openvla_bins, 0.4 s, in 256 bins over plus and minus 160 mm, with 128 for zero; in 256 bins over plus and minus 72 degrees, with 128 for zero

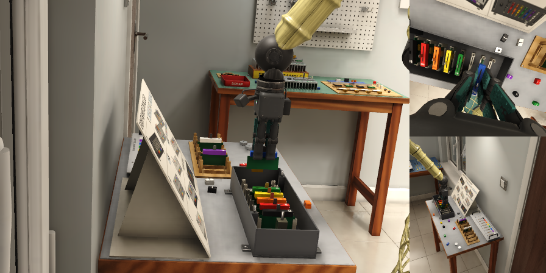R 139 35 1334, -7 96 29, -7 -29 95, 11. Camera 517, 7 -96 -28

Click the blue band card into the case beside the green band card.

132 140 117 128 128 128 0
